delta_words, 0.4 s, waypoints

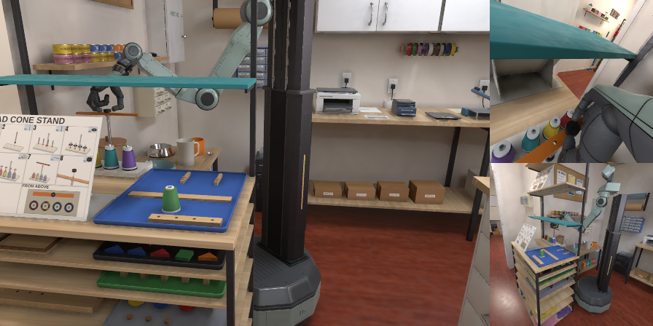R -527 252 1409, 11 97 -22, -91 0 -42, 17, tips 22 31 128, 23 82 130, 8 52 84, -14 49 75. Base. Camera 1327, 0 31 95, 100 0 0

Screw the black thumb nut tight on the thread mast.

R left 1 up 1 near 1 tipnear 1 ccw 36 close 1t500500500i500500500m500500505r500500505 B500500500
